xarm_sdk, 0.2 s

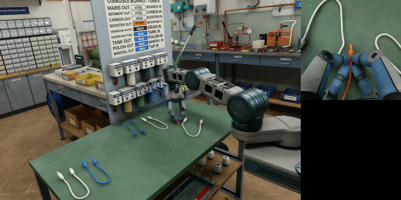R 569 56 21, -38 37 -85, 92 11 -37, 10, tips 0 -15 158, 16 0 157, 0 14 156, -14 0 156. Base. Camera -133 903 538, 69 -64 -34, -70 -71 -8
arm.set_servo_cartesian([568.7, 55.9, 21.4, -156.8, -22.3, 87.5])
arm.set_gripper_position(55)
arm.move_thumb(0.0, -15.3, 157.6)
arm.move_index(16.3, 0.0, 157.4)
arm.move_middle(0.0, 14.0, 156.5)
arm.move_ring(-14.2, 0.0, 156.2)
base.move(0.0, 0.0, 0.0)

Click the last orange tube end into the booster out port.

arm.set_servo_cartesian([568.7, 55.4, 17.8, -156.6, -22.1, 87.4])
arm.set_gripper_position(22)
arm.move_thumb(0.0, -10.4, 157.6)
arm.move_index(11.4, 0.0, 157.4)
arm.move_middle(0.0, 11.1, 157.5)
arm.move_ring(-11.8, 0.0, 157.2)
base.move(0.1, 0.0, 0.0)
